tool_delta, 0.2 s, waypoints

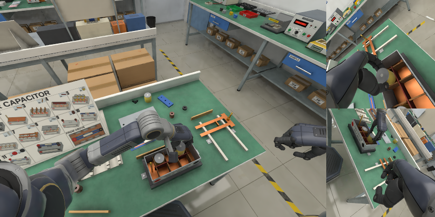R 407 439 180, 0 100 0, -86 0 51, 13, tips 17 27 106, 17 66 108, 6 44 74, -10 40 66, -22 40 59. L 74 548 250, 1 100 -1, -92 0 -40, 37, tips 15 -19 124, 24 -72 125, 6 -71 126, -10 -42 56, -22 -42 51. Base. Head 6 50. Camera 647, 0 77 64, 100 0 0

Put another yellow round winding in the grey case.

R500500500500500500501t501500500i500500500m500500500r500500499l500500500 L500500503500500500486t501482497i499509498m500508498r500500500l500500500 B500500500
